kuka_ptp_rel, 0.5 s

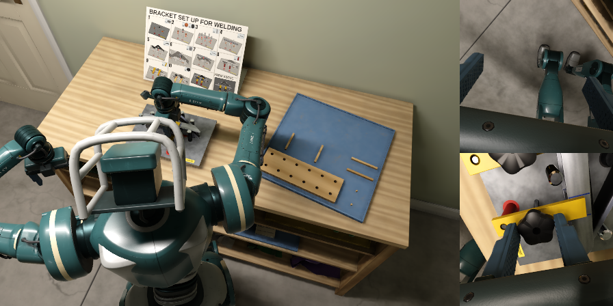R joints 84 31 -78 99 -93 100 11, 461 -110 119, 0 0 -100, 82 -57 0, 39. L joints 102 70 -90 127 -80 96 -122, 347 269 156, 0 0 -100, 0 -100 0, 110. Torso joints 376. Base. Camera -363 -70 1200, 52 -17 -84, -29 -96 1

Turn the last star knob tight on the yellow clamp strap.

R: PTP_REL {A1 -0.68, A2 0.29, A3 0.74, A4 0.17, A5 -0.19, A6 -0.13, A7 57.95}
R: GRIP(28.9)
L: PTP_REL {A1 -0.07, A2 0.00, A3 -0.05, A4 0.01, A5 -0.08, A6 -0.07, A7 -0.01}
